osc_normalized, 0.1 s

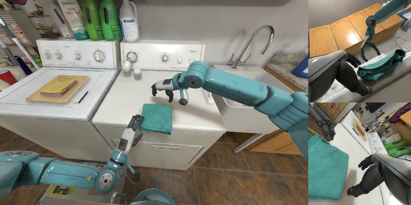R 544 -4 994, 26 0 -96, 40 91 11, 74, tips 15 3 125, 21 91 126, 4 92 125. L 400 88 928, 83 -34 -44, -47 0 -88, 76, tips 15 -1 124, 21 -92 125, 4 -92 125. Base. Camera 152 7 1356, 69 6 -72, 8 -100 0

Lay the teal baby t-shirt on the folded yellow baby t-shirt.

[-0.027, -0.039, 0.006, 0.037, -0.012, -0.097, -0.59, 0.000, 0.000, 0.000, 0.000, 0.000, 0.000, 0.000, 0.000, 0.000, 0.000, 0.000, 0.000, 0.000, 0.000, 0.000, -0.57, 0.000, 0.000, 0.000, 0.000, 0.000, 0.000, 0.000, 0.000, 0.000, 0.000, 0.000, 0.000]
